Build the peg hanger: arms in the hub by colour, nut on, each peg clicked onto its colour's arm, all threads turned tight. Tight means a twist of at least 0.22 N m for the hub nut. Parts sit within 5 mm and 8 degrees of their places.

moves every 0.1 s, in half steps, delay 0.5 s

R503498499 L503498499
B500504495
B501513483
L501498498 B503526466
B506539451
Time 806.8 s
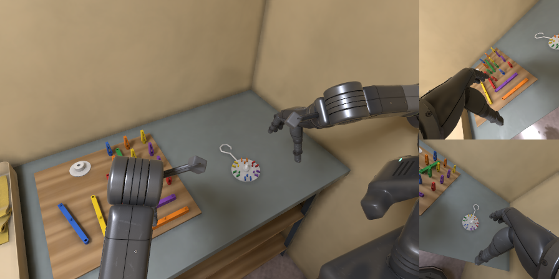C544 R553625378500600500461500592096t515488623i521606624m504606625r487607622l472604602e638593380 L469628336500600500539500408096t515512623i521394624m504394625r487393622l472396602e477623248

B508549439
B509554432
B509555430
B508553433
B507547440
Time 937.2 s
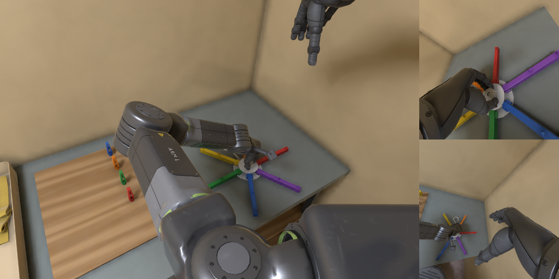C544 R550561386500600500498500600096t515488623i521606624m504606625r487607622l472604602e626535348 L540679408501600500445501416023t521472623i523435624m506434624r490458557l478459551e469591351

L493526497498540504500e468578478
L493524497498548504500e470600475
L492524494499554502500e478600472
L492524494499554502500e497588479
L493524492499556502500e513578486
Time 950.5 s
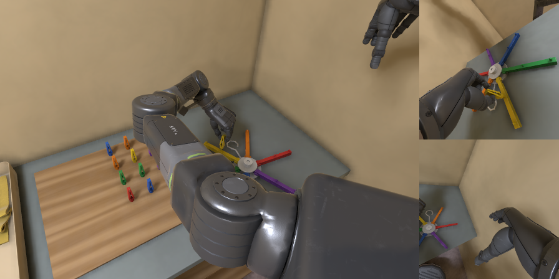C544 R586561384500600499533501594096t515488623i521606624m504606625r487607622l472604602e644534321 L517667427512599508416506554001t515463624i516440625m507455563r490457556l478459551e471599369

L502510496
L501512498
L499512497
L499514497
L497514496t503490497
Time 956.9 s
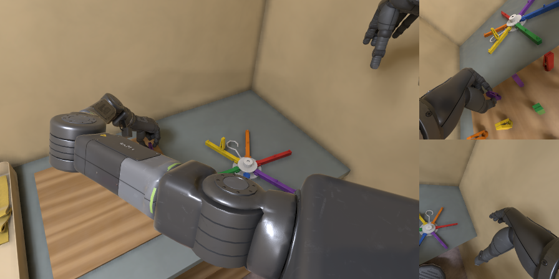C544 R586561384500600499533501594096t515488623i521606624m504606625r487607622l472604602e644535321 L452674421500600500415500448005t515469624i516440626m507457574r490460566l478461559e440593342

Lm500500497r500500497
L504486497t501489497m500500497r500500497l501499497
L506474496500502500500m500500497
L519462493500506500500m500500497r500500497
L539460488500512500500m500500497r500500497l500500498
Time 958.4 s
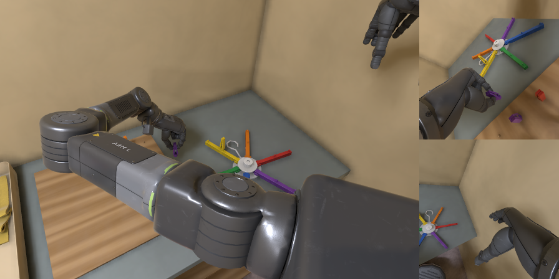C544 R586561384500600499533501594096t515488623i521606624m504606625r487607622l472604602e644535321 L475667414500600500405500469001t515467624i517444625m507457565r490459557l479460552e439590341

L661496455500546500500e585518573
L661496455498548499500e598518573
L650498459498544499500e607518569
L633498463500538500500
L601498470500530500500
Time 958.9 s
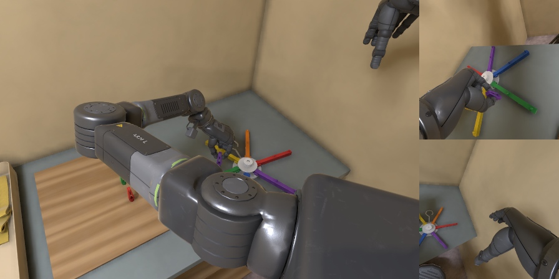C544 R586561384500600499533501594096t515488623i521606624m504606625r487607622l472604602e644534321 L518667403500600499401500513002t515467624i517443625m507455563r490457556l478458551e449594354

L568496479500520500500
L532498489
L513498495
L501498498501500498500
hold
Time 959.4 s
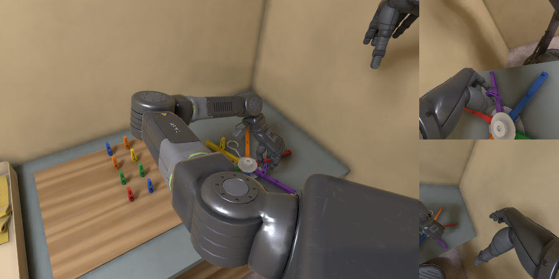C544 R586561384500600499533501594096t515488623i521606624m504606625r487607622l472604602e644535321 L555667394499600498412500548002t515467624i517443625m507455563r490457556l478458551e473598370

Lt502489497
hold
hold
hold
hold
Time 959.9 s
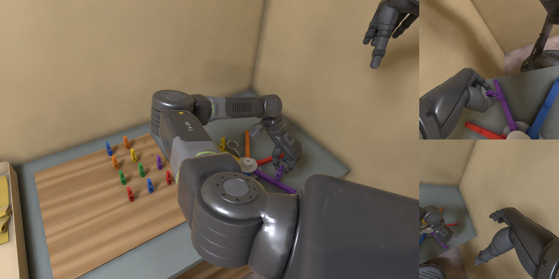C544 R586561384500600499533501594096t515488623i521606624m504606625r487607622l472604602e643534321 L564667391499600499417500556002t515467624i517443625m507455563r490457556l478458551e481599373

L499498497
hold
hold
hold
L501498498503500499500
L500500500
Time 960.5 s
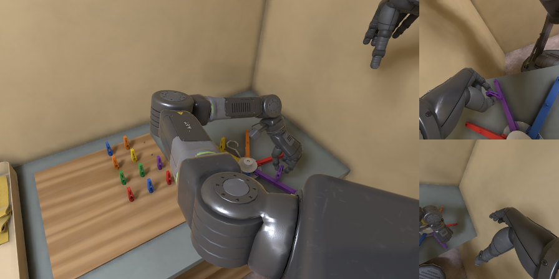C544 R586561384500600499533501594096t515488623i521606624m504606625r487607622l472604602e643534321 L563667391499600499417500556002t516466624i517443625m507455563r490457556l478458551e480599373

L500506500504500497500
L501510498
L501512498
L501510498
L502512496
L501512498
L499514497
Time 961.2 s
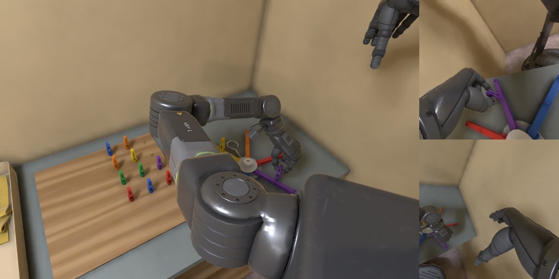C544 R586561384500600499533501594096t515488623i521606624m504606625r487607622l472604602e643534321 L563668392500600500417500556002t516466624i517443625m507455563r490457556l478458551e480600373

L496514498
hold
hold
hold
hold
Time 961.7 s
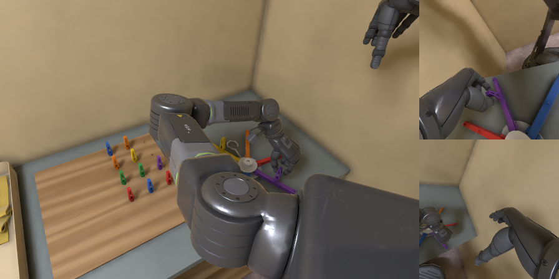C544 R586561384500600499533501594096t515488623i521606624m504606625r487607622l472604602e643534321 L563671392501600501417500556002t516466624i517443625m507455563r490457556l478458551e480601373

L498510495t503487496i501511496
L499512493t503486496i501512496
L499514493
L496518494
L496522494i502513495
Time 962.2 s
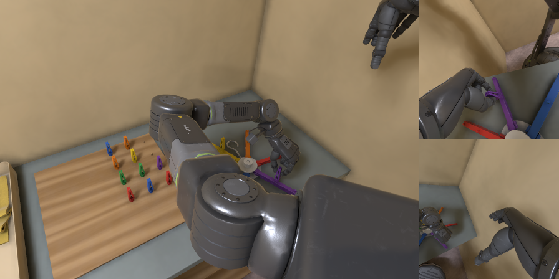C544 R586561384500600499533501594096t515488623i521606624m504606625r487607622l472604602e643535321 L563671392501600501417501555002t515466624i517444625m507455563r490457556l478458551e480602373

L495524496
hold
L494522495t501487496i503514495
hold
hold
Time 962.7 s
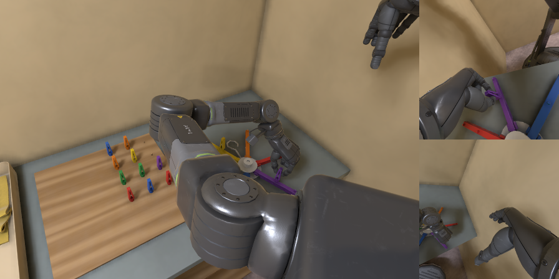C544 R586561384500600499533501594096t515488623i521606624m504606625r487607622l472604602e643535321 L563671392501600501417501556002t516466624i516443625m507455562r490457556l478458551e480602373

hold
Lt502485495i502516494
L494514495i502517493
L494516495t502484494i501517493
L494520495
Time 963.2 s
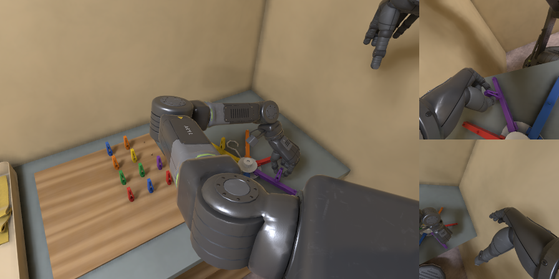C544 R586561384500600499533501594096t515488623i521606624m504606625r487607622l472604602e643535321 L564672392501600501417501555002t515466624i517443625m507455562r490457556l478458551e480602372

L494524495
L493524497
L493524497e501506498
Le504500502
hold
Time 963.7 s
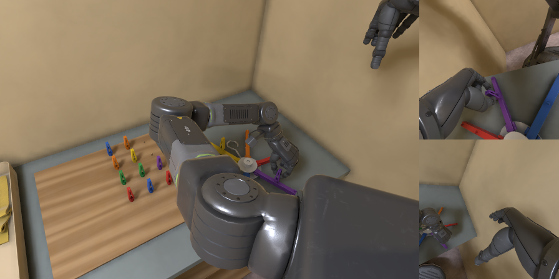C544 R586561384500600499533501594096t515488623i521606624m504606625r487607622l472604602e643535321 L563673391502600501417501555002t515466624i518443625m507455562r490457556l478458551e480603372

hold
hold
L495518497
L496510498
L499504497499502502500
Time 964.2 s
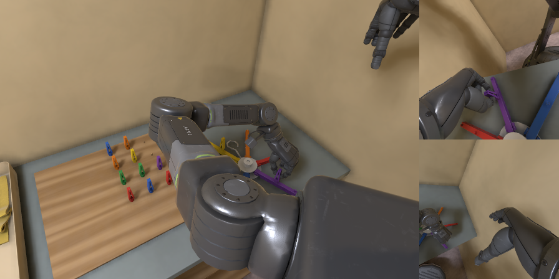C544 R586561383500600499533501594096t515488623i521606624m504606625r487607622l472604602e643534321 L563673391502600501417501555002t514466623i516444625m507455562r490457556l478458551e480602372

L501500498
L500500496500504500500
L496500494500506500500t502488497i502512496
L497500492t501496499i501504499
L496500494501504503500t500501500i500499500
L498500495t500501500
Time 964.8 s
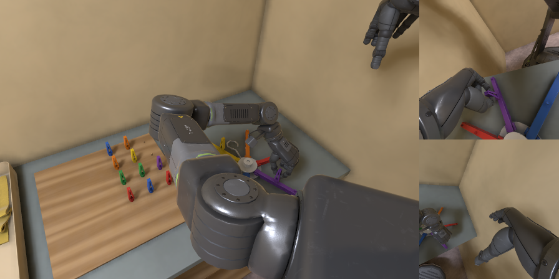C544 R586561384500600499533501594096t515488623i521606624m504606625r487607622l472604602e643535321 L563673391501600501417501556002t514466623i516444625m507455562r490457556l478458551e480602373

L499494497t500499500i500501500
L499476497500500500500t500499500i500501500
L494452499t500503499i499497499
L474430499500502500500t501508499i499490499m500501504r500502504l501502502
L448424497500506500500t501507500i499488499l501503503
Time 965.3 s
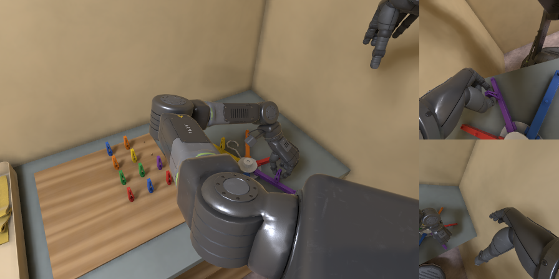C544 R586561384500600499533501594096t515488623i521606624m504606625r487607622l472604602e643534321 L563673391501600501419500559004t514468624i516442625m507455562r490457556l478458551e480602373

L409438501500510500500t501504501i500492500m500501508r500502507l500501504e431466472
L377464502500512500500i500498501m500500505l500501503e421474460
L352486505499514502500m499500506e414482448
L341496504499516502500m499501504r500500502l500500502e418486443
L336498504499516502500r500500502e427488443
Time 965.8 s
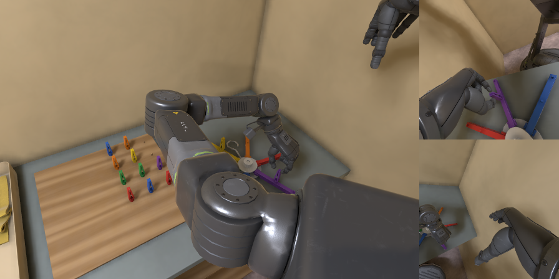C544 R586561384500600499533501594096t515488623i521606624m504606625r487607622l472604602e643534321 L559664391501600501420500560012t514473623i515436625m507456564r490458558l479460552e477598372

L336498504499516502500m500500502r500500502l501500502e434488442
L336498504499516502500r500500502l501500502e445488447
L336500504499516502500e454488452
L336498504499516502500l500500502e462486458
L334500505499518502500l500500501
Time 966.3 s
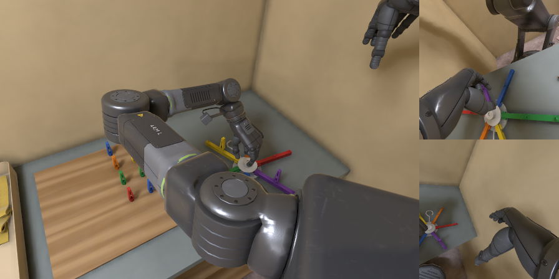C544 R585561384500600499533501595096t515488623i521606624m504606625r487607622l472604602e643534321 L527657392501600501427500568016t515475624i515431626m506457573r490459564l478461556e458592362

L336498506499518502500
L340498506499516502500
L354500504501514503500
L377506503501512503500
L415522502500510504500
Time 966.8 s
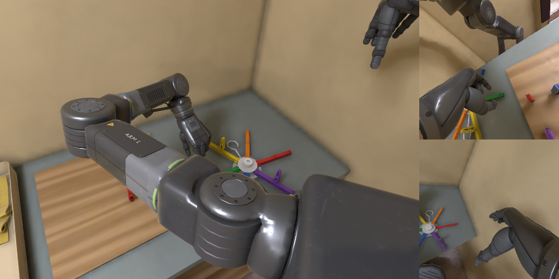C544 R586561384500600499533501594096t515488623i521606624m504606625r487607622l472604602e644535321 L487657393501600500436500577016t515475624i515431626m506457574r490459566l479461559e445589349

L451534501
L479536501
L494528499
L501514498
hold
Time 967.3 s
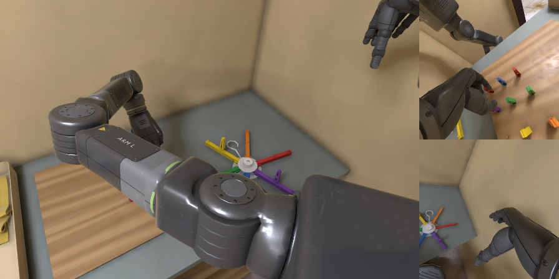C544 R586561384500600499533501594096t515488623i521606624m504606625r487607622l472604602e644535321 L455658395502600500445501584016t515475624i515431626m506457574r490459566l479461559e442589345

hold
hold
L504500500500502500500
L506508501
L504522500
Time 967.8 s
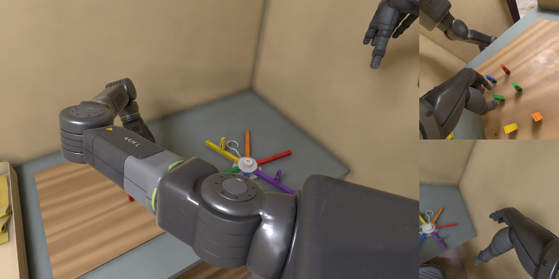C544 R586561384500600499533501594096t515488623i521606624m504606625r487607622l472604602e644535321 L448665395500600500447500585016t515475624i515431626m506457574r490459566l479461559e444591347

L503536499
L503544499
L504542497t500498500i500503500e515512514
L502530496t500495500i500505500
L501514498i500505500
L501504498t500496500i500506500
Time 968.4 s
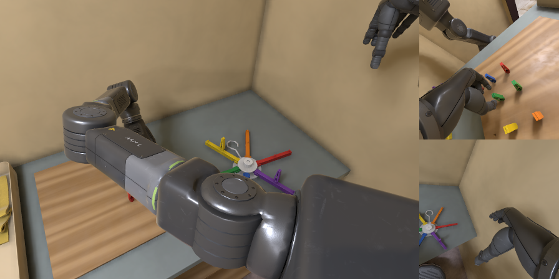C544 R586561384500600499533501594096t515488623i521606624m504606625r487607622l472604602e644535321 L448668395500600500448500585016t515475624i515431626m506457574r490459566l479461559e444592348

Lt500496500i500506500
Lt500496500i501506500
Lt500496500i501506500
Lt500496500i501506500
Lt500499500i500502499
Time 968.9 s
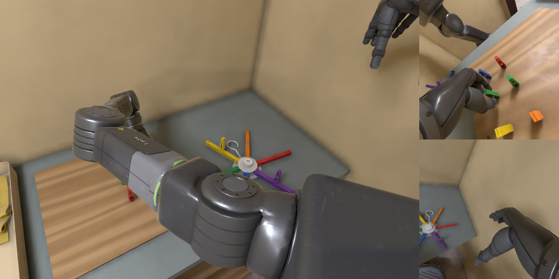C544 R586561384500600499533501594096t515488623i521606624m504606625r487607622l472604602e644535321 L448676396500600500448500585009t515471624i515436626m506457574r490459566l479461559e447595351

Lt500495498i500506497m500500499r500500499l500500499
L502494496t501490497i502510496m500500497r500500497l500500497
L502484496t501488496i502511496l501500497
L508464497m500500497r500500497
L519440498m500500497r500500497l501499498
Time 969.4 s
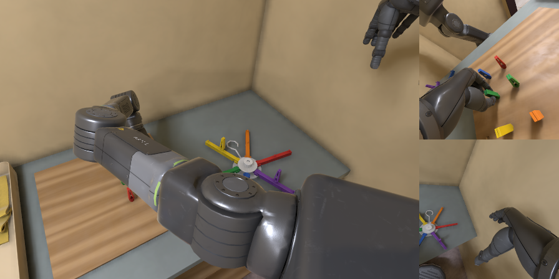C544 R586561384500600499533501594096t515488623i521606624m504606625r487607622l472604602e644535321 L449676396500600500448500585002t515467625i516443627m506457574r490459566l479461559e447595351

L545432499500502500500m500500497l501499498
L582440499500504500500m500500497r500500497l500500498
L620464499500506500500m500500497r500500497l500500498
L649482502500508500500
L669492503498510499500m500500497r500499497l500499498e536504541
